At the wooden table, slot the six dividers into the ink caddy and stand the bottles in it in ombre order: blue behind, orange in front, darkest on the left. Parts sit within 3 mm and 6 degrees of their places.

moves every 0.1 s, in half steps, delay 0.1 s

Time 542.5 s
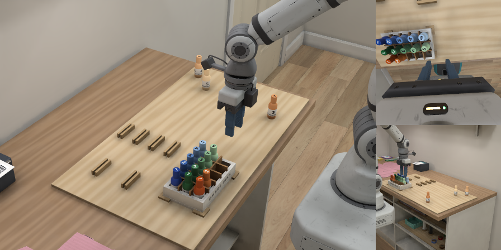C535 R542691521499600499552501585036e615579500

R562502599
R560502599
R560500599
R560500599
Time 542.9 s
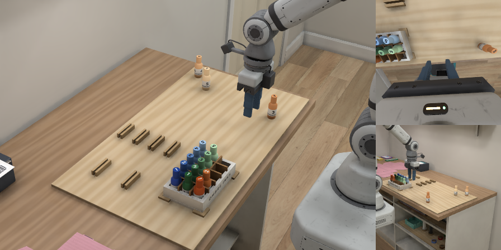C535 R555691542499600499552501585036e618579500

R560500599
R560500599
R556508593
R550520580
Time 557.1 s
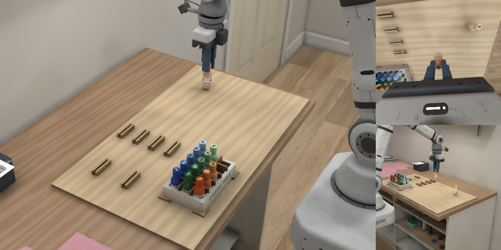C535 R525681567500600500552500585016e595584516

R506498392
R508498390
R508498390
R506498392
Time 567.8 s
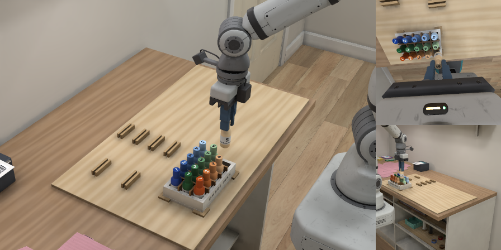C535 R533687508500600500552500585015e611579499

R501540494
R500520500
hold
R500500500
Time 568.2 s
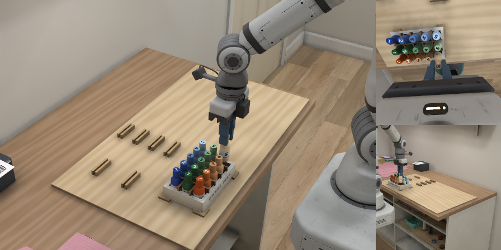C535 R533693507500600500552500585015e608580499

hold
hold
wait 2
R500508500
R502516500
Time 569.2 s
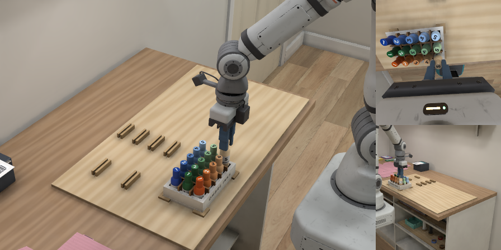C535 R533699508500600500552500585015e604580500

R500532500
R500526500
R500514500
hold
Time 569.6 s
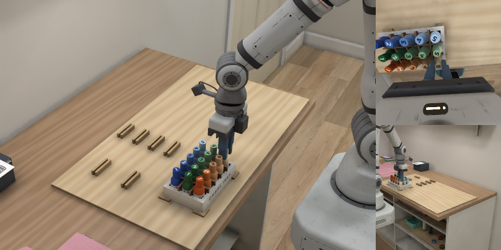C535 R533704508500600500552500585015e600581500

hold
R502500500500500500515
R502500500500500500505
hold
hold
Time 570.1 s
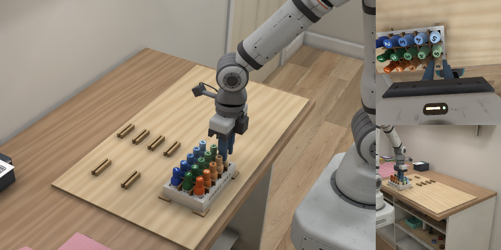C535 R533705508500600500552500585029e600581500

hold
hold
hold
hold
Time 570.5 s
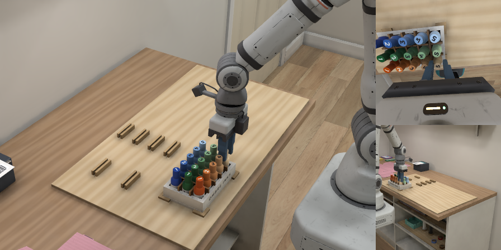C535 R533705508500600500552500585020e600581500

R500496500
R498482500
R498464498
R496442498
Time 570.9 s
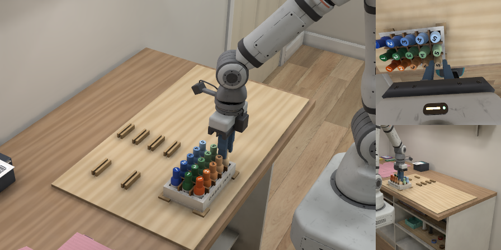C535 R533701507500600500552500585020e603580500

R487428495
R463432488
R440446479500500498540
R430460476500500498540
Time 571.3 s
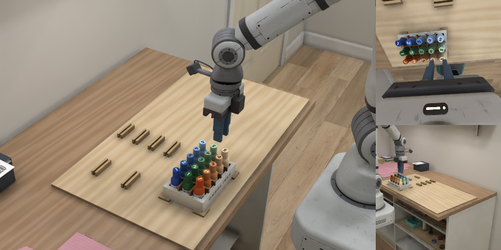C535 R526687505500600500552500585020e605580499

R434470477500500500540
R450478482500500500540
R467486488500500500535
R485494494
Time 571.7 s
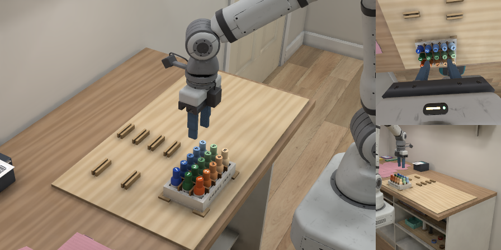C535 R515681501501600501552499585053e598582499

hold
R498500500
hold
hold
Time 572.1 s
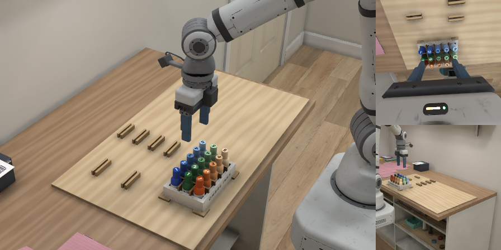C535 R514681501500600500552499585070e597582499

hold
hold
hold
hold
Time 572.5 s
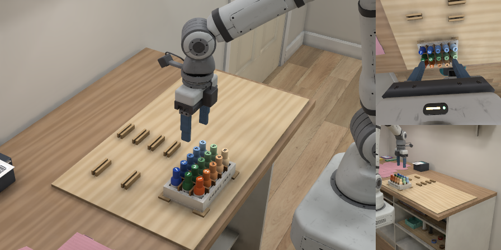C535 R514681501500600500552500585070e597582499

hold
hold
hold
hold
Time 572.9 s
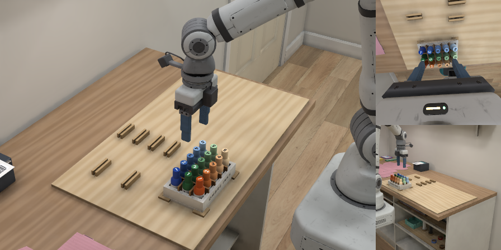C535 R514681501500600500552500585070e597582499

done
